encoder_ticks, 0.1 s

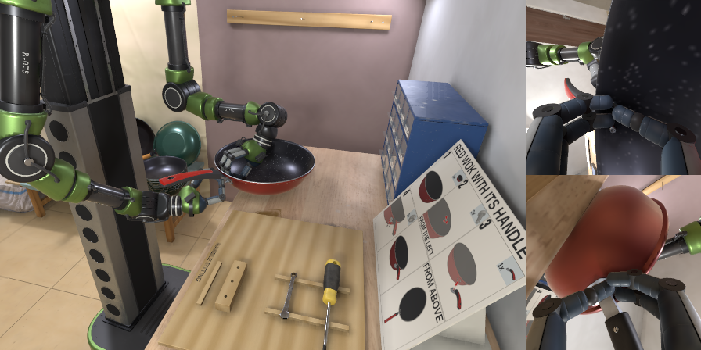R joints -66 -25 75 54 52 -87, 295 39 941, 50 77 40, -81 24 54, 0, tips 0 -7 130, 12 1 128, -12 8 131. L joints -7 -9 102 -156 105 67, 306 37 949, -51 -76 -40, 22 34 -91, 0, tips 0 8 129, 12 -9 131, -12 -5 130. Torso joints 753. Base. Camera 699 -742 1439, -29 82 -49, 94 34 2
1298,1765,2899,2665,2643,1064,0,0,-7,130,12,1,128,-12,8,131,1973,1951,3213,271,3247,2810,0,0,8,129,12,-9,131,-12,-5,130,753,0,0,2048

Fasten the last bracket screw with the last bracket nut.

1298,1765,2900,2666,2642,1062,0,0,0,125,12,1,128,-12,0,126,1994,1906,3257,333,3118,2631,0,0,5,127,12,-5,129,-12,-4,128,753,0,0,2048
